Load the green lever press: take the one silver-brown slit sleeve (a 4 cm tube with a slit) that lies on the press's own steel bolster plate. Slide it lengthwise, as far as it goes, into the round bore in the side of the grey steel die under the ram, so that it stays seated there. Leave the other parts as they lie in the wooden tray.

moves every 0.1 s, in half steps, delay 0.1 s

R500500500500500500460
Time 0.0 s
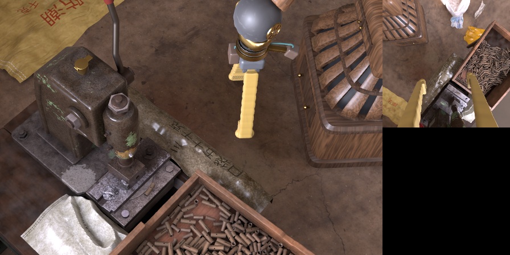C560 R543828454500600500506500400140

R493506496500496500460
R480514488501490501460
R465526478504484504500
R451538470504478507500
R435550463504474507460
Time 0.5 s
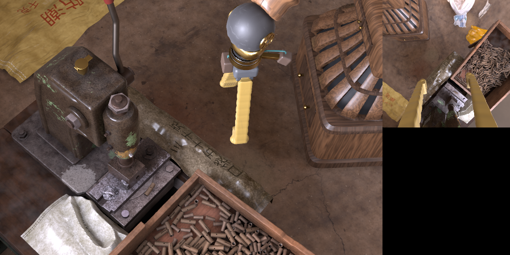C560 R536833450498600502517503402128

R424558457504470507460
R420564453506468509460
R420566453506470509460
R421570454506470509460
R421572457506470509460
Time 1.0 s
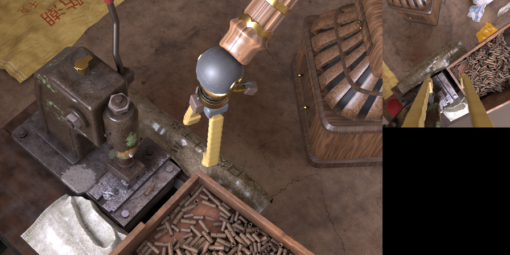C560 R515850438492599507543510410088

R424574457507470507460
R427578460507470507460
R430582465507470507460
R432586468507468507461
R441586474507468507500
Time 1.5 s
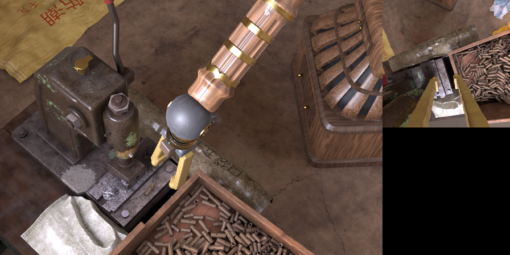C560 R495872428486598511566518427043

R454580481507472507500
R468568490507476507500
R479556496506478506500
R487542498504484504500
R493530499503490503500
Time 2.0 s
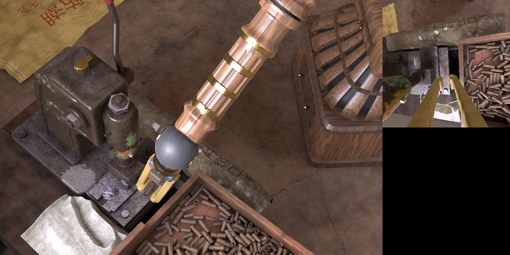C560 R487889425479597514579525444022

R497520500501494501500
R499510501501496501500
hold
hold
hold
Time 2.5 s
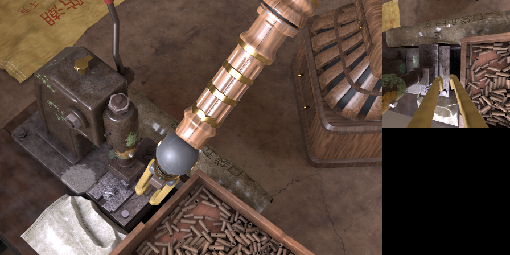C560 R487892425478597514581526447022

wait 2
R499518507500498500500
R497536511500496500500
R497544514
R496536513
R497530511
